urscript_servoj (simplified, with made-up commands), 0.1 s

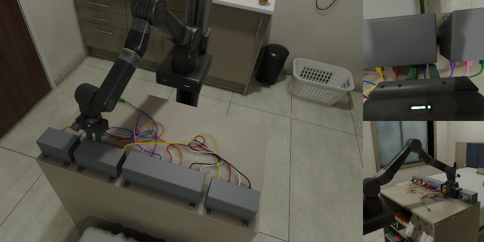R joints 10 59 59 2 52 -12, 714 -177 894, 17 0 -99, 1 -100 0, 25. Torso joints 487. Base. Camera 1232 286 1739, -66 -15 -74, -30 95 7
servoj([0.1786, 1.0292, 1.0343, 0.0402, 0.9068, -0.2093])
rq_move(198)
set_torso([0.487])
set_base([0.000, 0.000, 0.0000])

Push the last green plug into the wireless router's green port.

servoj([0.1805, 0.9998, 1.0627, 0.0391, 0.9082, -0.2019])
set_base([0.000, 0.000, -0.0002])
